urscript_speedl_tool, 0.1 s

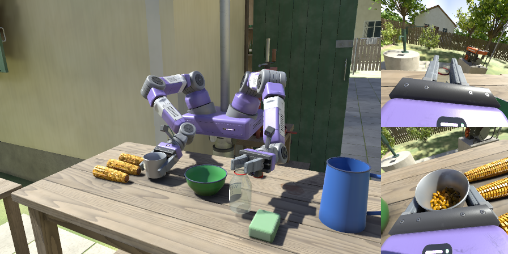R -153 406 923, -56 34 -76, -80 0 60, 82. L 124 305 690, -62 -17 -77, -78 0 63, 29. Camera 1252, -1 27 96, 100 4 0

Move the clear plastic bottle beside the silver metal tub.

speedl(in_tool([0.139, 0.015, -0.091, 0.44, 0.01, -0.15]), a=5) # right
rq_move(46) # right
speedl(in_tool([0.168, 0.057, 0.001, -0.13, -0.13, 0.03]), a=5) # left
rq_move(189) # left
